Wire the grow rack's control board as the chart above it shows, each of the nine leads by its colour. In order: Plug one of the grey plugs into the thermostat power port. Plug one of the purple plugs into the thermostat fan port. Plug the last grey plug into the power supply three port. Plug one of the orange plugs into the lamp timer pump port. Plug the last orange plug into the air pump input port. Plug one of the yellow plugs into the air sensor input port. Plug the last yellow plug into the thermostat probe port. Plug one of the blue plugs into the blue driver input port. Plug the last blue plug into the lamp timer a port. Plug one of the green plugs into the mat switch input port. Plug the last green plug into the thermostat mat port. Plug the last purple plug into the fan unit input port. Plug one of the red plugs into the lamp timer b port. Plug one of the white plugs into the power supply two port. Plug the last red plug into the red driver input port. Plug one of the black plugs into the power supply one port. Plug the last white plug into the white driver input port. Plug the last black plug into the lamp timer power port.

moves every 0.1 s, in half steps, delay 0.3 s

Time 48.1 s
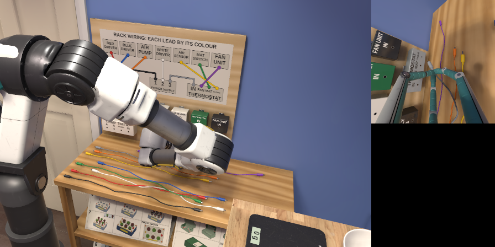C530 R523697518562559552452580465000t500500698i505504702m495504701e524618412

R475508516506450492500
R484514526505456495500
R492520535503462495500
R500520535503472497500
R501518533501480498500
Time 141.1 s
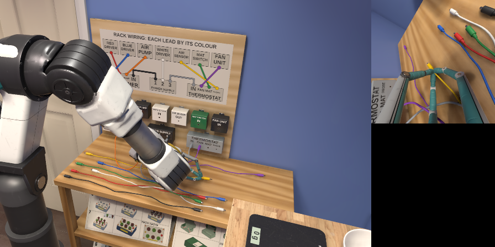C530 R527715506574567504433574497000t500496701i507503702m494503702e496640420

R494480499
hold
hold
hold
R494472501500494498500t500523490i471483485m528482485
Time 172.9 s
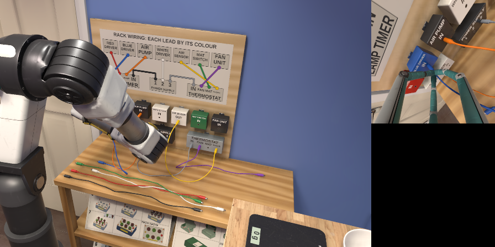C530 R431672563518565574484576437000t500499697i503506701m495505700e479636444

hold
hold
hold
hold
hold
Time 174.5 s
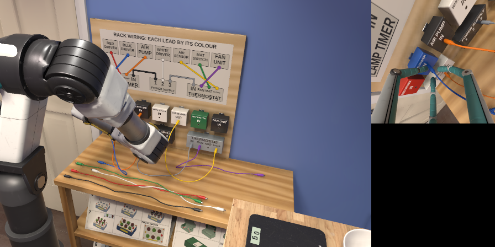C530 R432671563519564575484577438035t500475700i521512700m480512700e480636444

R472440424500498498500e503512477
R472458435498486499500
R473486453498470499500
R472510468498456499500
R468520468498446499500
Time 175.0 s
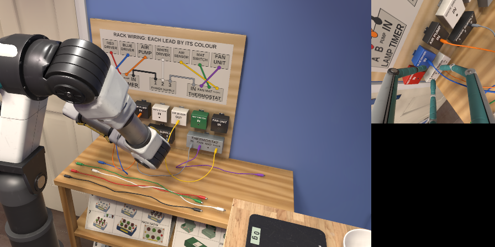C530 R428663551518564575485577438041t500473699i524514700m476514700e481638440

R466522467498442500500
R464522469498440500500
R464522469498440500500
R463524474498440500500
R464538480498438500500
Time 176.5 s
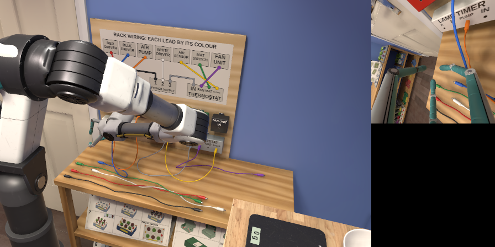C530 R407692537443567549551575457041t500473699i524513700m477514700e511616443

Re503494503
hold
hold
hold
hold
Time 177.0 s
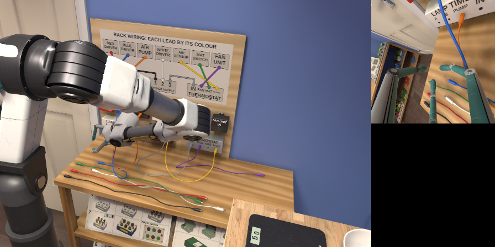C530 R410699535442567546553574459041t500473699i524513700m477514700e512613444

R526528480500504500500t500503500i497499500m502498500
R552558461500506500500t500505500i496498500m504497500
R572584448500508500500i496498500m504497500
R565586452502508501500t500505500i496498500m504498500
R540576470t500505500i496498500m504498500
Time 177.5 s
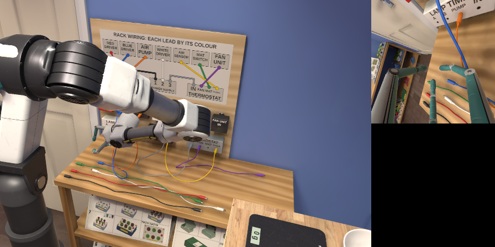C530 R411700535442567546553574458040t500474699i523513700m477513699e513614443

R511558487t500505500i496498500m504498500
R494532501t500505500i496497500m504498500
R492516500500502500500t500505500i496498500m504498500
R495508495t500505500i496500500m504498500
Rt500505500i495501501m504499500
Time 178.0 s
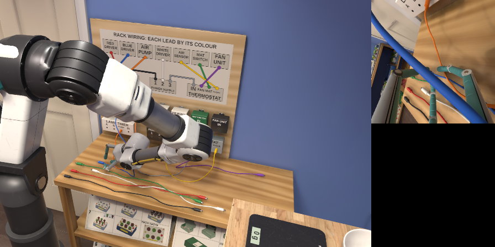C530 R423718527444567549550575456023t500483699i517508699m484509699e513622431

R494504493t500505500m504499500
R494504493t500505500i494502500m504499500
Rt500505500i493502500m504499500
R494502493t500505500i493502500m504499500
R494498493t500505500m504499500
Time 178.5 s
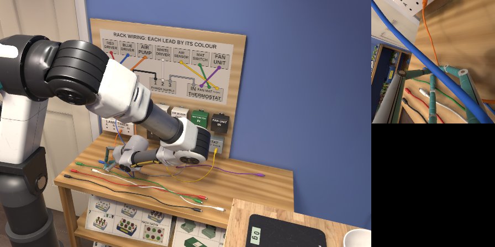C530 R423719527444567550550575456009t500491699i513502699m490505699e512624430

R496494493t500505500i493502500m504499500
R497488495t500506500i492501500m504498500
R499480494m505497500
R501466496i492498499m505496499
R505456495i491496499m506495499
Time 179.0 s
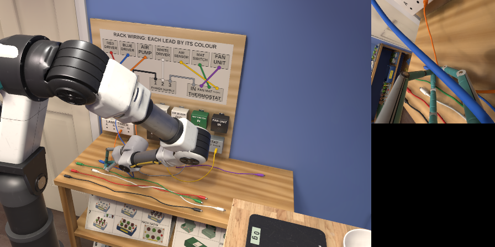C530 R422719526444567550550575456001t500497700i509502700m493505700e512624429

R506448492i491496498m507495498
R504450493
R503464493t500509497i488495495m508494496
Rt500515494i481490491m516489492
Rt500521490i473486486m523485487
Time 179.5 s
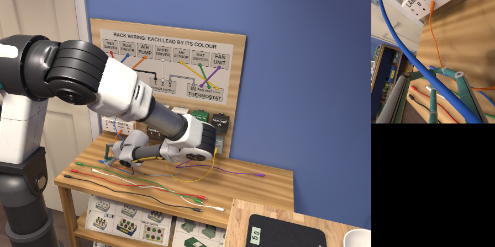C530 R423711525444567550550574456000t500497701i507503702m495504701e516620429

Rt500521490i473485486m524485487
hold
Rm522484488
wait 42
R490490509500502500500t500518492i475487487m520484489
R478480520500506500500t500505496i487494492m508491494
R465468535500510500500t500485499i506505497m490501498
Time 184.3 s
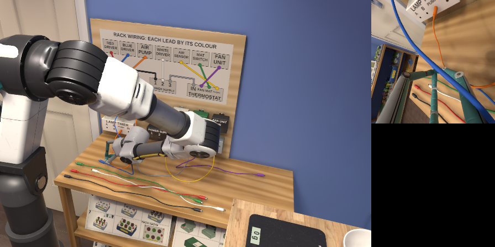C530 R424708525444567549550575456000t500499700i506502702m498506700e518618429

R458464541500512498500t500475499i516511498m480507499
R458464541500510498500t500478501i517511500m481509501
R465468533500510498500
R473474525
R483482514500506500500t500499500i501501500
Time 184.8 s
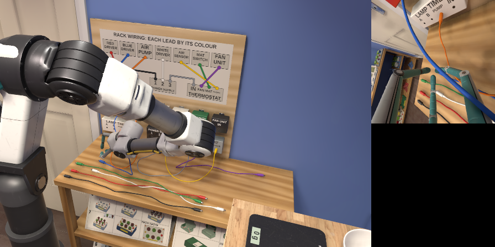C530 R418703531447567552547574453024t500480699i515509699m484509699e515619432

R490490509
hold
hold
hold
hold
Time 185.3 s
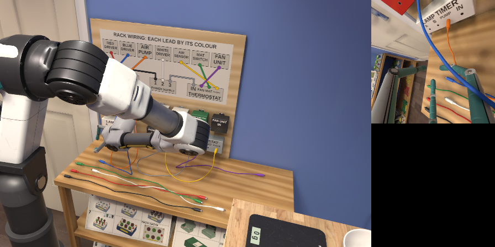C530 R414699536450567554545574450041t500473700i523513699m477513699e511621436

R501508496502496500500t500505500i496498500m504498500
R502522491502490500500
R507540486500484500500t500505500i496498500m504498500
R510552483500480500500
R512558481500478500500t500511497i488493496m513493496
R514560480500478500500t500501500i499499500m502499500
R518556481500482500500t500507498i492495498m508495498
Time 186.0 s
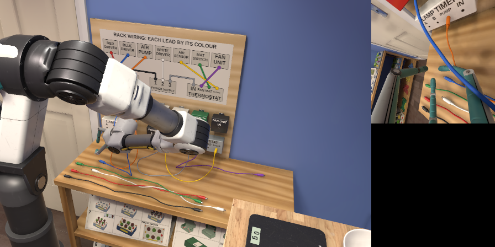C530 R414701535448567553547574453033t500478700i520512699m480511699e511620436

R524550480t500495501i505503502m494503502
R528532479t500497501
R531516476
R530502481
R523498484
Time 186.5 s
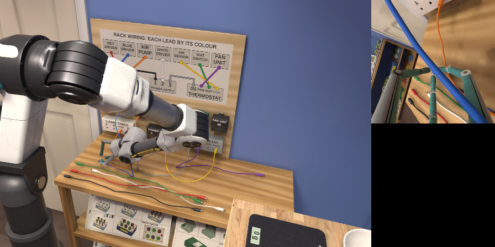C530 R418715530440567545554575460016t500485698i512507698m488507698e511617441

R512498489
hold
R499498496
hold
hold
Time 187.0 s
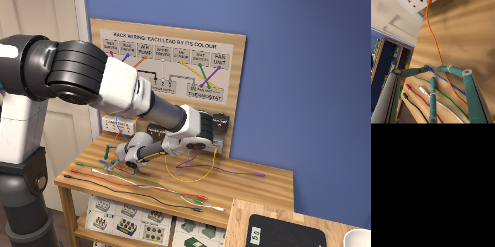C530 R424718527440567544554574460027t500480700i517510699m483510699e515616437

R494500499t500505500i496498500m504498500
R492502502
R490502502500498500500t500505500m504498500
R490502502t500505500i496498500m504498500
R492502502t500505500m504498500
R494502501t500505500i497498500m504498500
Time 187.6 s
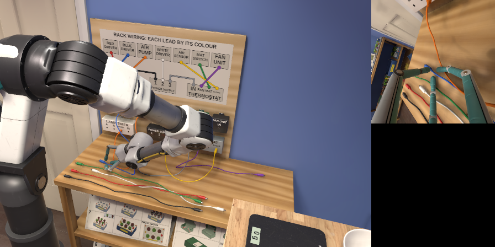C530 R423718527440567544554574460019t500485700i514508699m486508699e514617437

Rt500505500i496498500m504498500
R498502499t500505500m504498500
R498502499t500505500i496498500m504498500
Rt500505500i496498500m504498500
Rt500506499m504498500
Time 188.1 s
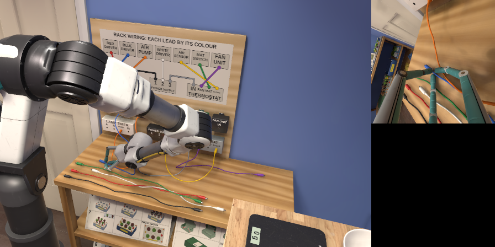C530 R422719527440567544554574461006t500492700i509505699m492505699e513617439

Rt500507499i495498500m505498500
Rm505497500
Ri494498499m506497499
R498500499i493497499m507496499
R498496499
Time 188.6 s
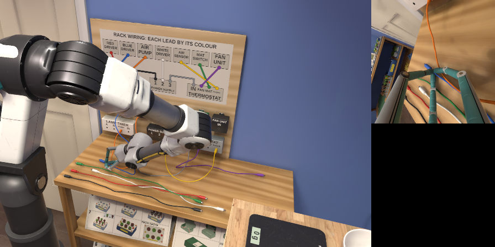C530 R422719527440567544554574461001t500496701i508503700m494503700e513617439

R498488499i492497498
R500480498t500505498i494498498m505497498
R501466496t500511496i487493495m513492494
R504456493t500517493i480489490m521488490
R504448493t500521491i474486487m526485487
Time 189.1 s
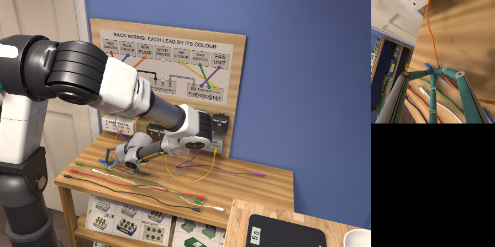C530 R422718527440567544554574461000t500496701i507503702m494504702e513617439

R504448493
R503464495
hold
R500494498
hold
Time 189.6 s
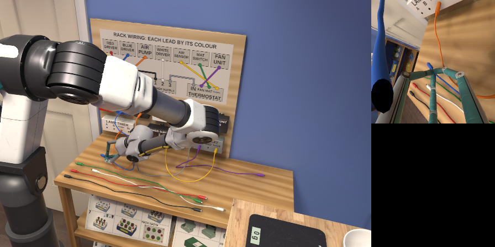C530 R424709526440567544554574461000t500498700i506503701m495504701e518611438

hold
hold
hold
R494478510500508498500t500527487i466480480m535479479
R489458521497518497500t500531484i461477476m540476475
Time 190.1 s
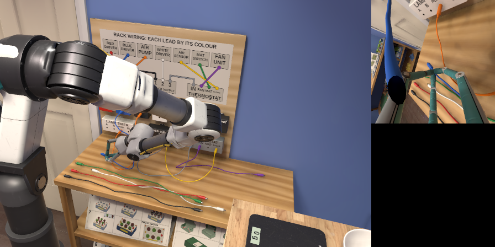C530 R424708526440567544554574461000t500498700i506503701m495504701e519610438

R480438536495532497500t500531484i460477475m541476474
R471432544495544497500t500531484
R465442545502552500500
R462458542508554500500
R461478534513556503500
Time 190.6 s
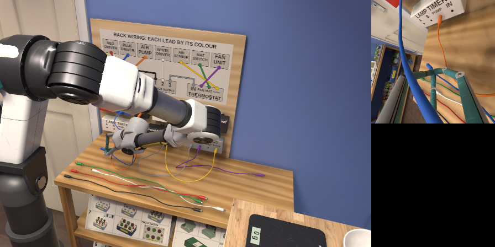C530 R422701531446569549550573453000t500499699i506504701m495504701e519611437

R457490528515556503500
R455502525517556502500
R453508525517556502500
R449510528515556501500
R446512531513556501500
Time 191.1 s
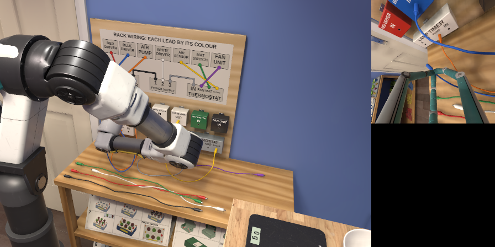C530 R416694540470565570527576441000t500500699i506504701m495504701e506629431

R448514541511554502500
R454520550508550500500
R469522559506542501500
R482524562504534501500
R492522555504526501500
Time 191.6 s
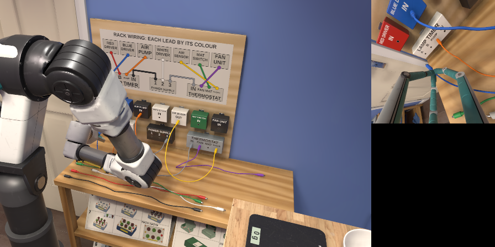C530 R408696548498558582503582442000t500500699i506504701m495504701e475646428

R500516543502516500500
R502508524502508500500
R500502510
hold
hold
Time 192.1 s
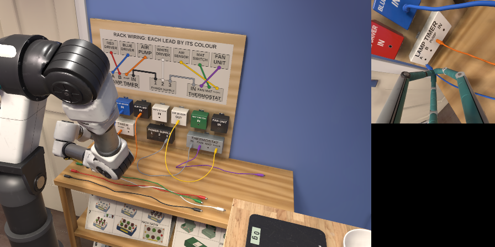C530 R406701561519555581488584446000t500500699i506504701m495504701e453646436

hold
hold
hold
R500494508494510501500
R500492518489518505500
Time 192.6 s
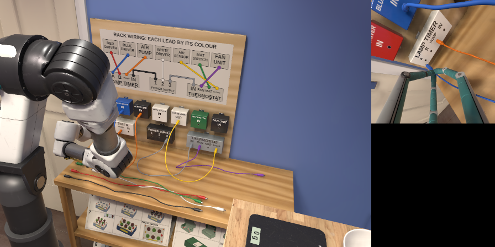C530 R406702562519555582488584447000t500500699i506504701m495504701e452646437

R500490527487520505500
R500494525488516503500
R503496520492510502500
R503496514
R501498506
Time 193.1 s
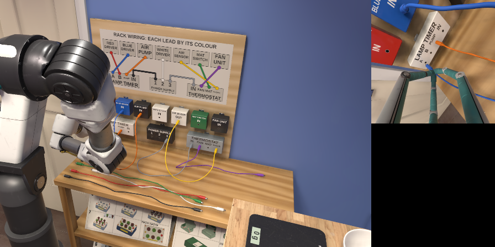C530 R407701565525560576481580443000t500500699i506504701m495504701e447644441

hold
hold
hold
hold
R501494506
R505494511
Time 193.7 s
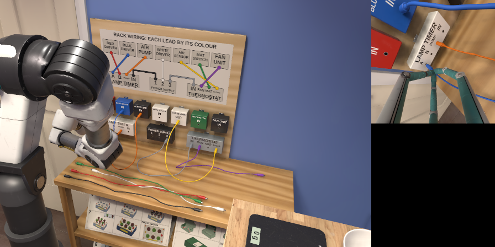C530 R407701567527562574479578442000t500501698i506504701m496505701e443642444

R506492515
R506492517
R507492519
R509494521
R509496522
R512496524
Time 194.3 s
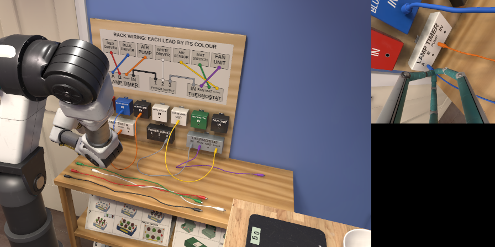C530 R408700568527562574479578441000t500501698i506505701m496506701e443641445

hold
R508494517
Rt500522490i466477480m535475479
Rt500519492i470479483m531477483
Rt500513494i476482487m524481487
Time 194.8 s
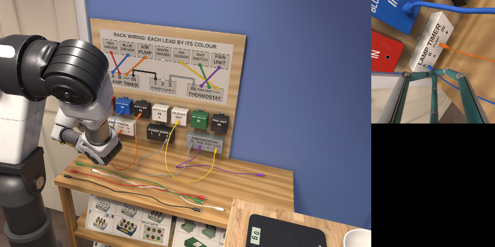C530 R408700570526563573479578441001t500503697i506507701m496507701e443640446

R505496513t500510496i480484490m520483490
R505496511t500501498i488489493m511488493
R503496505t500484501i505498497m494498497
R502494500t500473501i516505498m483505498
R497496488t500476501i517509500m481509500
R493490477m486507501
R489484470i505503501
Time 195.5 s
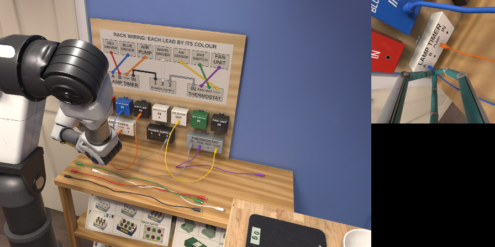C530 R409700571527562573479578441000t500497698i506504699m495505700e443640447

R486476458
R481466447
R478448431
R475438422500498500500
R479442427500486498500
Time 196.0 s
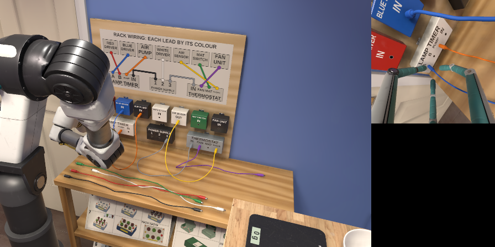C530 R408698567527562574479578442041t500473699i523513700m477513699e445642443

R482452439500472498500
R485460446498456499500
R485458444498448499500e604502470
R484456442498444499500
R482454441498442499500
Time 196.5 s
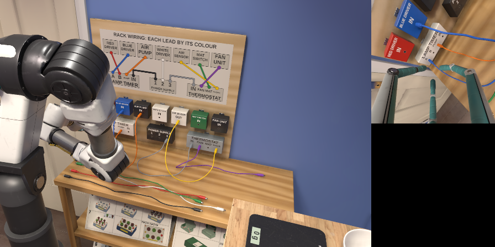C530 R403687552521562575483578440041t500473699i523513700m477513699e452647434

R482454441498442499500
R480456443496440499500
R483460444496442499500
R484468450496442501500
R487496464496442501500
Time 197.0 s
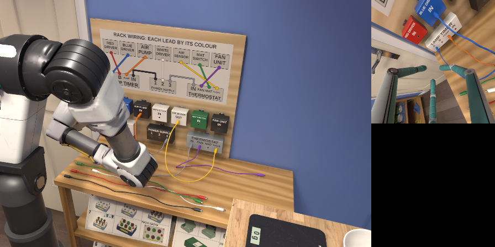C530 R398678540490563577510577437041t500473699i523513700m477513699e475646428

R493528481496440499500
R500564502496440499500
R503586514496444499500
R500594518496454501500e539430563
R493592514498466500500e517440566
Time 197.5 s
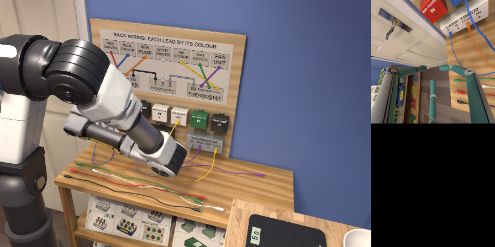C530 R393674529459565563537576446041t500473699i523513700m477513699e496635431

R485576508498480500500e499466549
R481560498e486490530
R483536496e488498517
R489520496e494496512
R494508499e500494508
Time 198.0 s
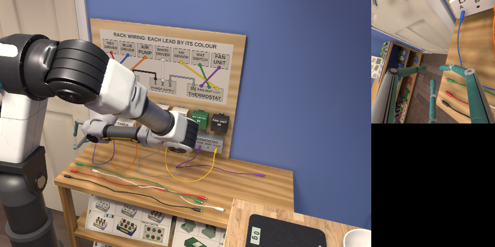C530 R391694531441567546553574459041t500473699i523513700m477513699e503623443

hold
hold
hold
R520528481t500502500i497499500m502499500
R541558466t500504500i495497500m504498500
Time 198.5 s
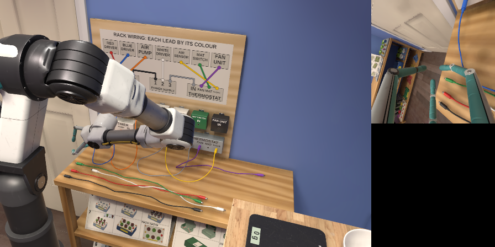C530 R389699530441567545553574459041t500473699i523513700m477513699e501623445

R555584454m504498500
R550586458502500500500t500504500i495497500m504498500
R529576475t500504500i495497500m504498500
R508558492t500504500i495497500m504498500
R494534501t500504500i495497500m504498500e485508506
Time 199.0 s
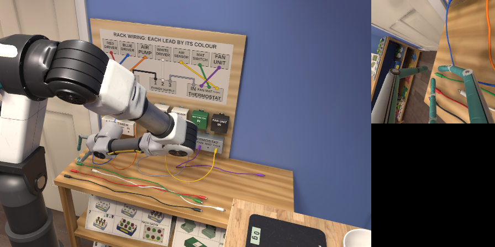C530 R395707526441567545553574459033t500476699i519511700m480511699e503625440

R492516502t500504500i495497500m504498500e492502508
R496506501t500504501i495498500m504499501
Rt500504500i495498500m504500501
Rt500505500i495498500m504500501
R500502500t500506500i495498500m505499500
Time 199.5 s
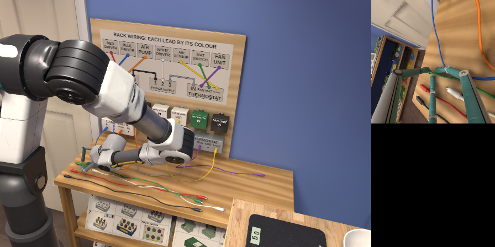C530 R398719524441567545553575460016t500483699i511505700m486506699e501629437

Ri495498500m505499500
Rt500505500i495498500m505499500
R498496499t500505500i495498500m506500500
R498494499t500506500i494498500m506499500
R498486499t500506499i494497499m507499499
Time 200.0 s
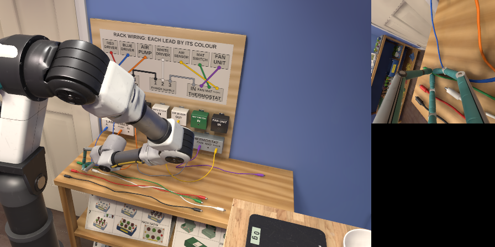C530 R398719524441567545553574460003t500491700i505502700m491502700e501629437

R500478498t500507499m508498498
R501466496t500507499m509497498
R503456495t500507499
R504448493t500504498i494496497m506498497
R506450492t500511496i485491494m514493494
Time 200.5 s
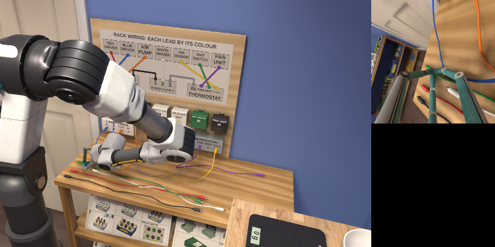C530 R398717524441567545553574460000t500495701i505503702m492503701e502629437

R503464493t500517493i477487489m522488490
Rt500521491i473484486m527485487
hold
R498498499
hold
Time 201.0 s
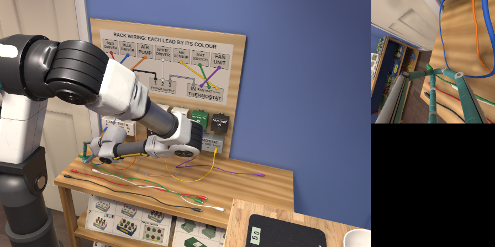C530 R400708523441567545553574460000t500497700i504504702m494503701e507624438

hold
hold
R512476497500504500500t500522490i470481483m529483484
R526452498502508500500t500530485i460475475m539478476
R549418497502516501500t500531484i459474474m540477475
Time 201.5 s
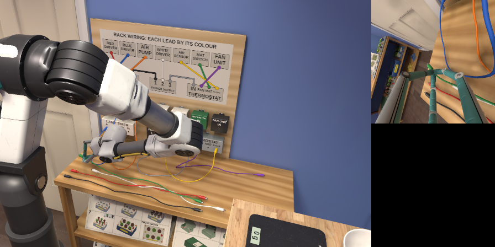C530 R400708523441567545553574460000t500498700i504504701m494503701e507623438

R563396496504522501500i459474473e559470447
R573380495504526501500m540476475e564464442
R579376494504528501500e564458440
R588382492504530501500e563454436
R598396487504532501500
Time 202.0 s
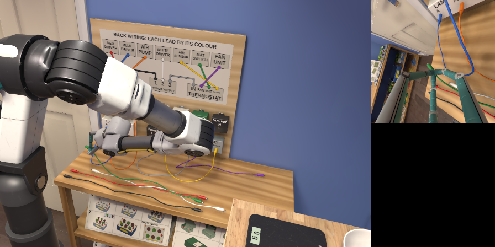C530 R409694523445566552549575455000t500499699i503505701m495504701e515619433

R613416482504536501500
R624438475507540503500
R633462471507542503500
R634480469507542503500
R636494468506542501500
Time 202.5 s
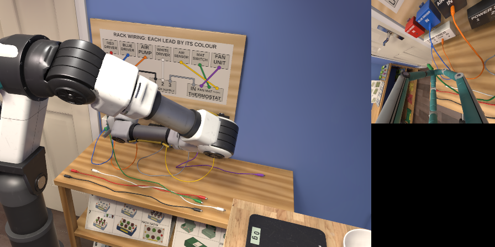C530 R432671522459564565536577447000t500499699i503505701m495504701e528610419

R638500468506542501500
R638502468506542501500
R638502468507542503500
R638502468507542503500
R637502472506542501500
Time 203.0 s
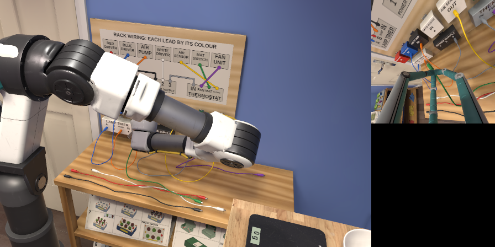C530 R464667516481560578517580442000t500500699i503505701m495504701e536601398

R638504484506542501500
R632508504506540501500
R623514535506536501500
R604518560504530501500
R579518574502522500500
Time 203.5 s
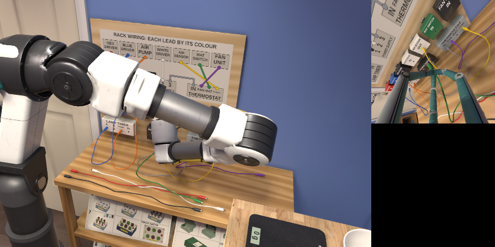C530 R497668511506556582497583444000t500500699i503505701m495504701e541590387

R556514573502516500500
R535512560
R523508544502506500500
R512502524
hold
